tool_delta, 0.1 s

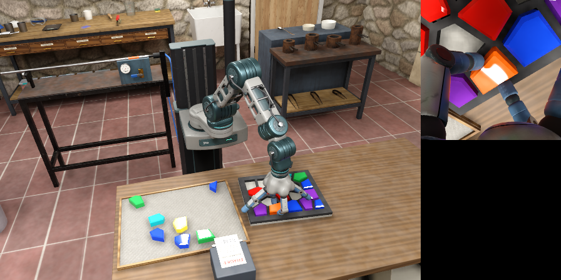R 202 887 878, 0 100 0, 22 0 -98, 33, tips 0 -25 156, 123 0 139, 0 27 157, -126 0 136. Base. Camera 1729, -3 55 83, 100 5 0

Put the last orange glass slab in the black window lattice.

R500500500500500500486t500505498i502500499m500493496r500500500 B500500500
